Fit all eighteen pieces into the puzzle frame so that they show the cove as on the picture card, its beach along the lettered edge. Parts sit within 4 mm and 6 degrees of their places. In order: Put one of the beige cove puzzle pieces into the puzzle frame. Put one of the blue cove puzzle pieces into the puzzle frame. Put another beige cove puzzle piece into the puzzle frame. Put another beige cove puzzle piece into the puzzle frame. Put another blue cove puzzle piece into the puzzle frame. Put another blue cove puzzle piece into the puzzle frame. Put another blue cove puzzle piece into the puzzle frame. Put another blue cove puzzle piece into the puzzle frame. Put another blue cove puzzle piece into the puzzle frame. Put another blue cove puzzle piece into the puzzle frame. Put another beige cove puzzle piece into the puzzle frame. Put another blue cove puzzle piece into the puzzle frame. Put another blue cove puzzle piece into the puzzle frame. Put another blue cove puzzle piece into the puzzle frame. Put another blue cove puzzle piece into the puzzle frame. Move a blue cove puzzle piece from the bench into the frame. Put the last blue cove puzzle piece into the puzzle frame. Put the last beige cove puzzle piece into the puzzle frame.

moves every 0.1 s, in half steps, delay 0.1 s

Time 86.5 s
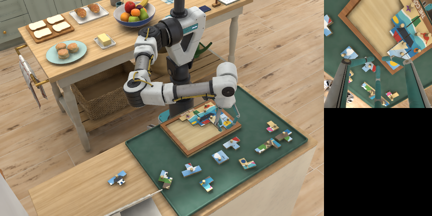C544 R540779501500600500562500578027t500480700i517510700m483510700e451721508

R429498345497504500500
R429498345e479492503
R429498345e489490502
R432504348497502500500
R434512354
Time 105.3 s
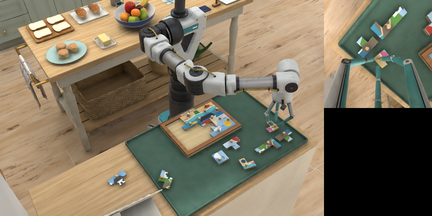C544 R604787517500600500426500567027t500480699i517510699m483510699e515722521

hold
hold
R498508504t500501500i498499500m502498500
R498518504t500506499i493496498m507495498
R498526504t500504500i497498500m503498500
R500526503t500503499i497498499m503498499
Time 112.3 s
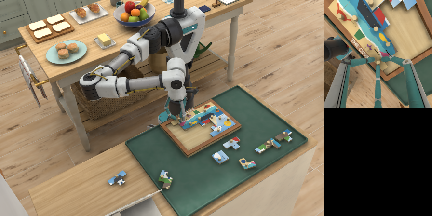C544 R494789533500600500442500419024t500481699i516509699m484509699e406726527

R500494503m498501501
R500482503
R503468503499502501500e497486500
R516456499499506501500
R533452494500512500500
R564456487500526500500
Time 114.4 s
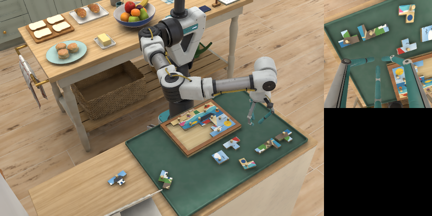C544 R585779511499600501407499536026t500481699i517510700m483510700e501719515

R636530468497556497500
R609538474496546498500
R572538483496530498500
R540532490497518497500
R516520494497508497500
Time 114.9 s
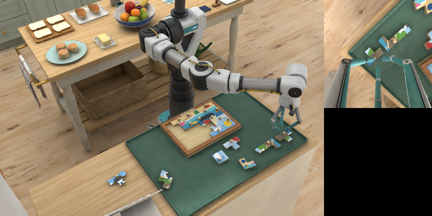C544 R609785505499600501424499565026t500481699i517510700m483510700e523720527

hold
hold
R500498503
hold
hold
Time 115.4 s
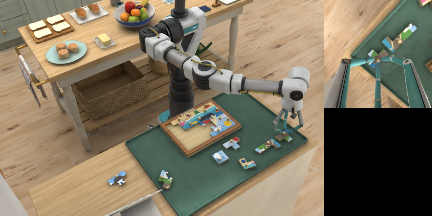C544 R610787504500600500425500567026t500481699i517510700m483510700e524720527

R500508506t500502500i496498499m504498499
R500520506t500506498i491495497m509495497
R500526506t500503500i498499500m503498500
R498526504t500503499i497498499m504498499
R498520504t500498501i501501501m499501501
R500514503t500502501i498499501m502499501
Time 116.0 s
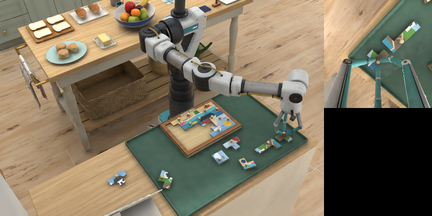C544 R610791505500600500425500567014t500485698i511507698m489506698e523722527

R500506503i498499501m502499501
Rt500504500i497498500m503498500
Rt500505500i496498500m504497500
Ri500500501m500499500
Rt500499500i499500500m501499500
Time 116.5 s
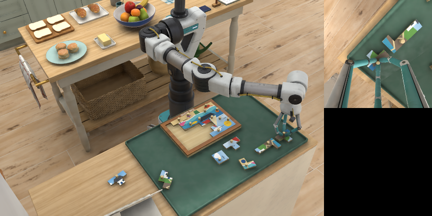C544 R610792505500600500425500567009t500489700i510506700m490506700e523723527

Rt500505498i493496497m508496497
Rt500510496i487492494m514492494
R500496503t500513495i483490492m518490492
R500478503
R497454503
R487432506
R470424509
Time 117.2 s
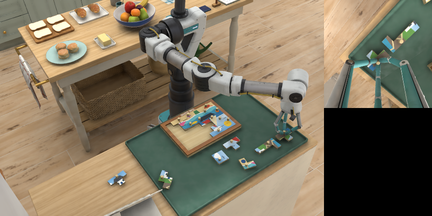C544 R610789505500600500425500567006t500491698i508505699m491505699e523722527

R440432511
R407448514
R375468520
R353482523501502501500
R339492525
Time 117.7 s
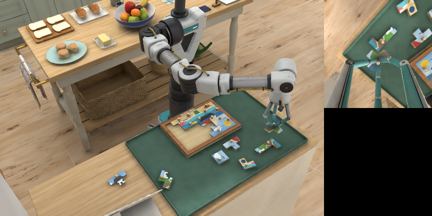C544 R594778507501600499425501567006t500491698i508505699m492505699e509717518

R335496527
R333498528
R335498527i483492493m517490493
R335498526501502501500
R335498527
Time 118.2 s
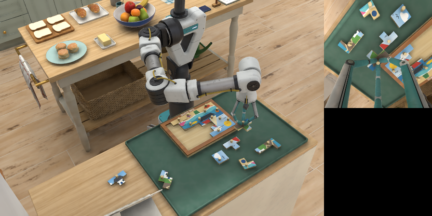C544 R561777511501600499426501567006t500491698i508505699m491505699e476720508

R333500528
R336500528
R337498527
R345500526e345502541
R367506524e362502545
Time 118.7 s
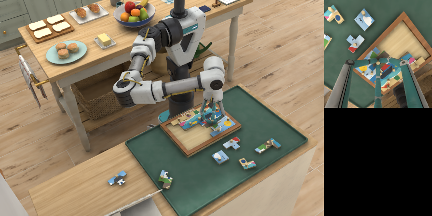C544 R528778515501600499427501568006t500491698i508505699m491505699e444722509

R396516519
R431528514
R461538508
R483538505
R494532503501502501500
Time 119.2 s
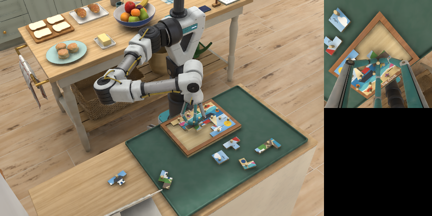C544 R511782517501600500426501568006t500491698i508505699m491505699e423723516

R498520504
R500510503
hold
hold
hold
hold
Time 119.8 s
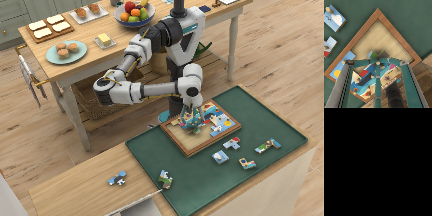C544 R510786518500600500427500568006t500491698i508505699m491505699e422725517

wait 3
R501502501
R501506501
R501510501
R501510504
R498508510
R495506513
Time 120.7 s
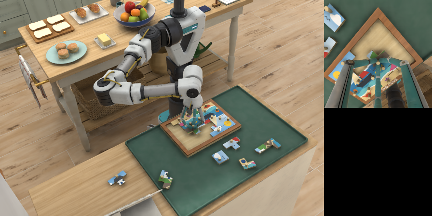C544 R510788517500600500427500568006t500491698i508505699m491505699e422726517

R495506510
R498506507t500507498i488495496m512493495
R501502504t500502499i496498499m504498499
R501496504t500499500i501500500m499500500
R501494504t500499500i501501500m499501500
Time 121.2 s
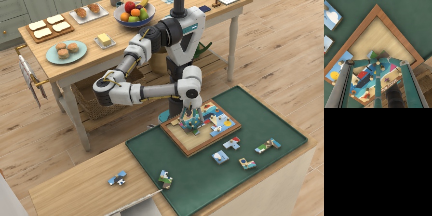C544 R509789519500600500427500569008t500490699i509505699m491506699e422726517

R500492503t500499500i501501500m498501500
Rt500498500i502501500m498501500
Rt500494500i505503500m495503500
Rt500493500i506503500m494503500
Ri505503500
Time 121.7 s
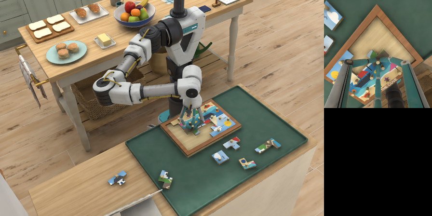C544 R509789519500600500427500568016t500486699i512507699m488507699e421726517

hold
hold
R503490503
R503478503
R508466500
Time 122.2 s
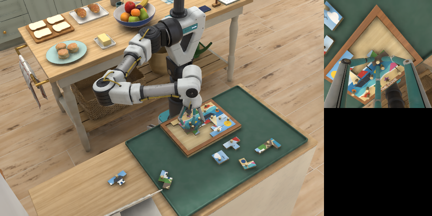C544 R509788519500600500427500568026t500481699i517510699m483510699e422726517

R519458494500498500500
R543460479
R572466464
R603478449e594490463
R625488438499498501500
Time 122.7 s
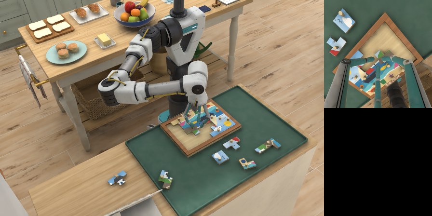C544 R517781515500600501427500568026t500481699i517510699m483510699e428724514

R636496433
R640506431497496500500
R627518438
R606528447
R574530462
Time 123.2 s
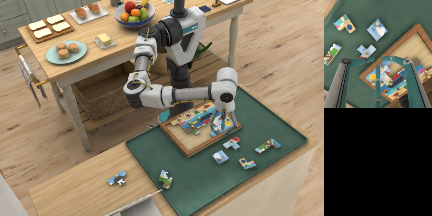C544 R543782501499600501425499567026t500481699i517510699m483510699e454723508

R545528478
R522518491
R509510498
R504502502
hold
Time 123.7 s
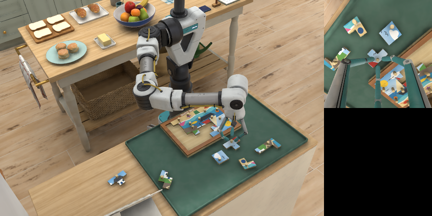C544 R551787497500600500425500566026t500481699i517510699m483510699e463725507

hold
hold
R501508504t500501500i499499500m501499500
R501518504t500503500i495497499m505497499
R500526503t500500501i499499500m501499500
R500526503t500503501i497498501m503498501
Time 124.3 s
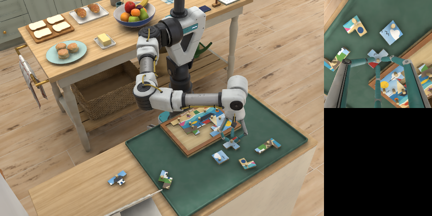C544 R551789497500600500425500566021t500483699i514508699m486508699e463726507

R500520503t500502500i498499500m502499500
R500512503t500507498i491495497m509495497
Rt500504500i497498500m503498500
Rt500503501i498499501m502499501
Rt500500499i499500500m501500500
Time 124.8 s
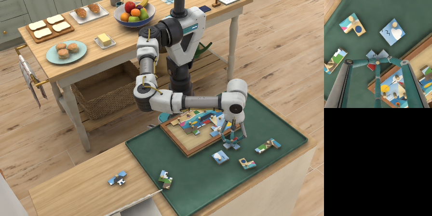C544 R551792497500600500425500566010t500487699i510506699m490505699e463728507

Rt500505497i492496496m508496496
Rt500510496i487492494m514492494
R500494503t500511496i487492494m514492494
R501478504m513492495
R500458506m512492495
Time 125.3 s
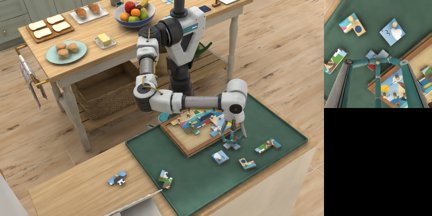C544 R551792497500600500425500566007t500489698i508505698m492505698e463728507

R492440512
R478432523
R451440545
R428452566500502500500
R406470586500504500500e406490510
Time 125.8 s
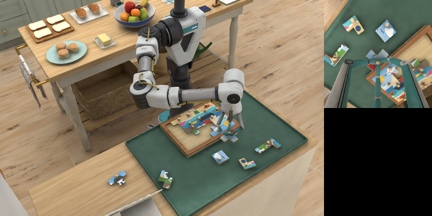C544 R546782501500600499425500566007t500489698i508505698m492505698e460723507

R395486596
R401500590501504501500
R417512576
R445524553
R469532531
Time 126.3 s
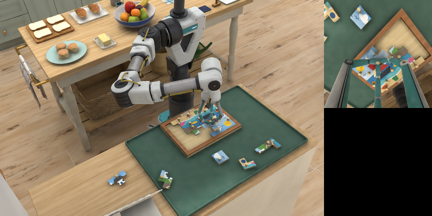C544 R528780517501600499427501568007t500489698i508505698m492505698e442723510

R488532516
R495526507
hold
R500506503t500509497m512491494
hold
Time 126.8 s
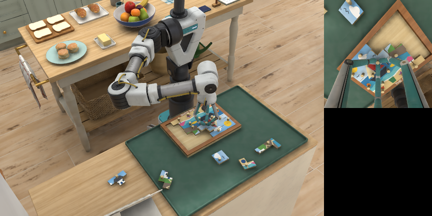C544 R525786520500600500427500568007t500489698i508505698m492505698e438725511

hold
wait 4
R500500503500502500500
R498502504500508500500
R498504504500510500500
R498506504i488491494m512491494
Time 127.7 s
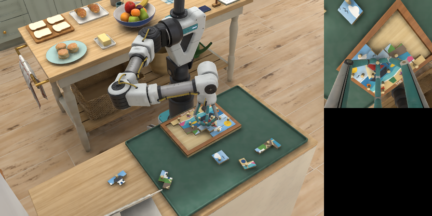C544 R525786520500600500428500569007t500489698i508505698m492504698e438726511

R501508504
R500508506
R500506506
R500506506
R500506506
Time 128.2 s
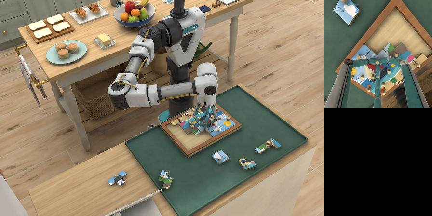C544 R525788520500600500430500572007t500488698i508504698m492504698e437727511

R501506504
R500504503t500505499i494496498m506496498
R500500503t500501500i500500501m501500500
R500496503t500499500i501501500m499501500
R500492503t500498500i501501500m499501500
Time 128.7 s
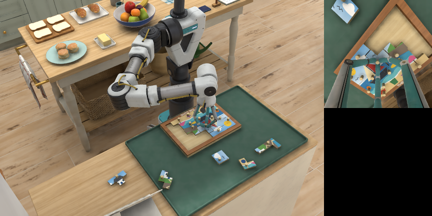C544 R524790521500600500430500572008t500488698i509504698m492504698e437727511

Ri502501499m498501499
Rt500498500i502501500m498501500
Rt500497500i503501500m497501500
Rt500497500i504502501m495503501
Rt500497501i504503501m495503501
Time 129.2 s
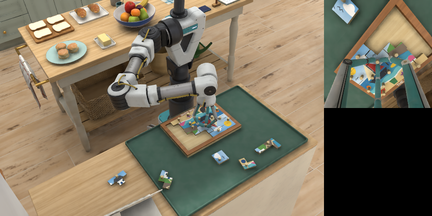C544 R524789521500600500430500572015t500484698i512506698m489506698e437727511

Ri504503501m496503501
R501494501t500498501
R501484501
R501472501
R505462490
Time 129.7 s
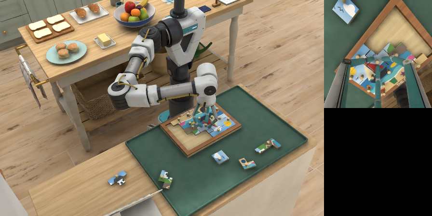C544 R524788521500600500430500572025t500481700i517509699m484509699e437727511

R508458473
R513462440
R520470409e513484496
R525480377
R532490354
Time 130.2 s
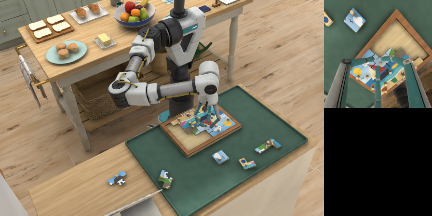C544 R526781513500600500430500572025t500481700i517509699m483509699e439724510

R534502344
R532512346
R527522367497498500500
R522528393
R514530430
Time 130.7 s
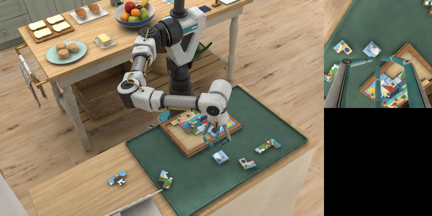C544 R533782483500600501430499571026t500480700i517509699m483509699e449723508

R507524461
R502516485
hold
hold
R501498501
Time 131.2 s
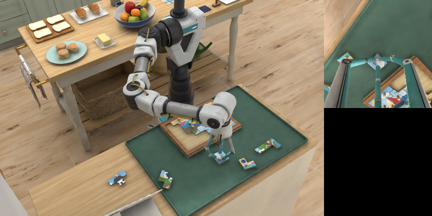C544 R535787473500600500429500571026t500480700i517509699m483509699e453725508

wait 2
R503508503t500503499i498499499m502499499
R503518503t500507498i492496498m508496498
R501526504t500503500i497499501m502499501
R501524504t500502500i497499500m503498500
R501518504t500499501i501501501m499501501
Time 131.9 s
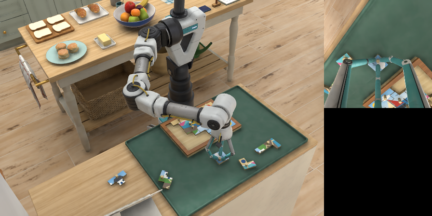C544 R535790473500600500429500571015t500486698i512507698m488507698e453726508

R500512503t500501500i498498500m502499500
Rt500505499i493495498m507496498
Rt500504500i498498500m503498500
Rt500498501i502501501m498501501
Rt500502499i495498499m504498499
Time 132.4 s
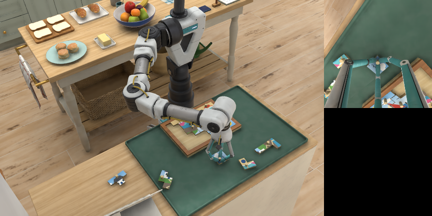C544 R535792473500600500429500571009t500488699i509505698m491505698e453727508

Rt500507497i488494495m511494495
R500496503t500513495i483491493m517490493
R500478503
R501458504
R500438508500492500500m515492494
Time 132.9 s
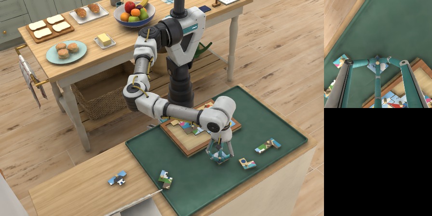C544 R535791473500600500429500571007t500489698i508504698m492505698e453727508

R498432515500482500500
R494440529500462500500
R488452543500442500500
R485470557500422500500
R483484567500408500500e464494505
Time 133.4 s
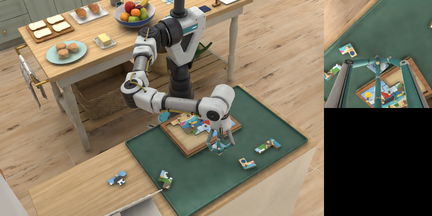C544 R534780478500600500415500553007t500489698i508504698m492505698e451722508

R481492571500400500500
R481496574501396501500
R481498574501396501500
R481498574501396501500
R480498573501398501500
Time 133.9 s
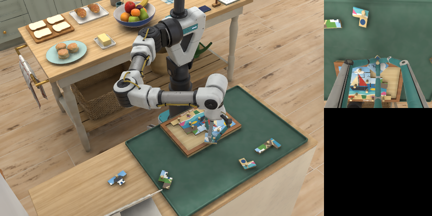C544 R529779493500600500402500479007t500489698i508504698m492505698e443722509

R480498570501402501500
R484504563500414500500
R489512550500432500500
R493522534500454500500
R496530520501474501500
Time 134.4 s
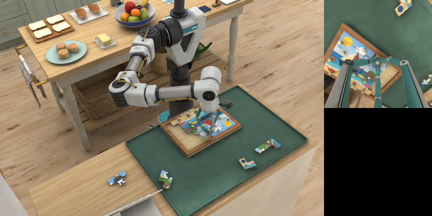C544 R526781504500600499428500431007t500489698i508504698m492505698e439723510

R498532510t500511497i486491494m515491494
R500526506
R500516503501498499500
hold
hold
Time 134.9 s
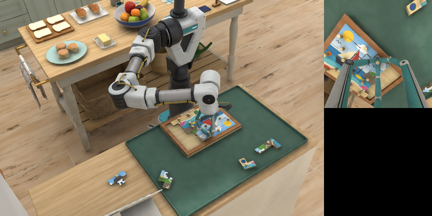C544 R526786505500600500432500427007t500489698i508504698m492505698e438726511

hold
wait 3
R501498504499500501500
hold
hold
R500496503
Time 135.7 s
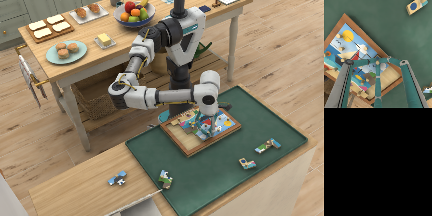C544 R526786505500600500432500427007t500489698i508504698m492505698e438726511

hold
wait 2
R501498501500502500500m514490493
R501500501500508500500e496496501
R501500501500512500500
R501504501500512500500
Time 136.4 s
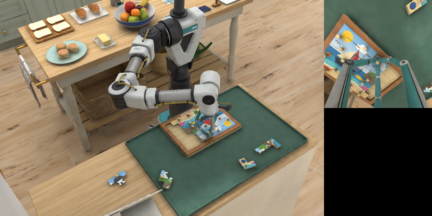C544 R526786505500600500431500428007t500489698i508504698m492504698e438726511

R500506503
R503508503
R506506503
R507506505
R506506503
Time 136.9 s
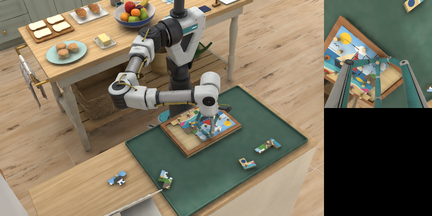C544 R526788505500600500427500431006t500489698i508504698m492504698e438726511

R504506504
R501504504t500509497i489494496m511493495
Rt500503499i496498499m504498499
R500496503t500499500i501500500m499500500
R501494501t500498500i501500500m499500500
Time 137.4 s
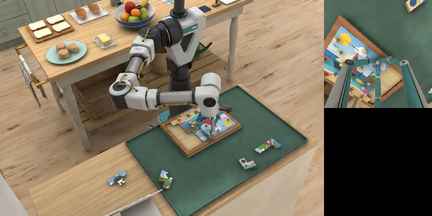C544 R527789505500600500427500431009t500488699i509505699m491505699e439726511

R501490501t500498500i501501500m498500500
Rt500498500i502501500m498501500
Rt500495500i505503500m495503500
Ri506504500m494504500
Rt500496501
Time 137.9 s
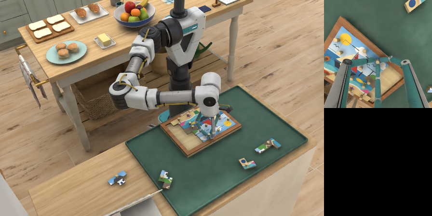C544 R527788505500600500427500431018t500483699i513507699m487507699e439726511

Ri503502501m497502501
hold
R501490504
R501478504
R496466498
R486458488500502500500
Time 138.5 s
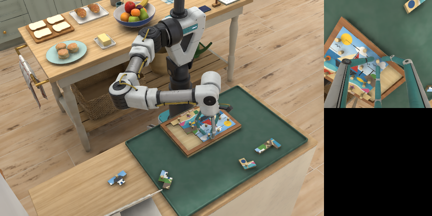C544 R527787505500600500427500431027t500480700i517510700m483510700e439725511

R467458470500506500500
R443462449500510500500
R420474427500512500500
R399484408500514500500
R389492396499516501500
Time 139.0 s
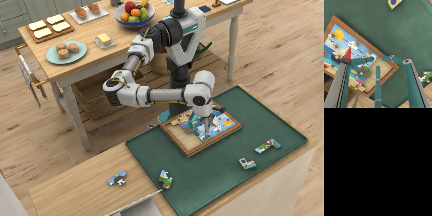C544 R517780496500600500424500435027t500480700i517510700m483510700e433723512

R380496390499518501500
R379496388499518501500e436494531
R379496388499518501500e451492526
R380500390497518500500
R382508391499518501500
